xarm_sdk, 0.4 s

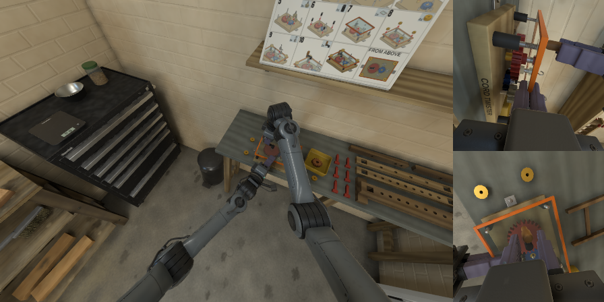R 696 -212 118, 18 -8 -98, 82 -54 20, 28. L 615 -224 66, 76 -65 0, 0 0 100, 6. Base. Head 0 56. Camera 231 0 707, 56 0 -83, 0 -100 0
right.set_servo_cartesian([696.4, -211.8, 118.1, 168.5, -1.7, 56.8])
right.set_gripper_position(256)
left.set_servo_cartesian([614.8, -223.5, 65.7, 89.9, 0.2, 49.6])
left.set_gripper_position(52)
base.move(0.0, 0.0, 0.0)
head.move(-0.1, 56.0)

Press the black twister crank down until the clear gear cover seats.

right.set_servo_cartesian([699.0, -214.2, 111.5, 168.1, -2.0, 54.3])
right.set_gripper_position(166)
left.set_servo_cartesian([615.3, -224.0, 65.9, 88.9, 0.2, 49.6])
left.set_gripper_position(0)
base.move(-0.1, 0.0, 0.0)
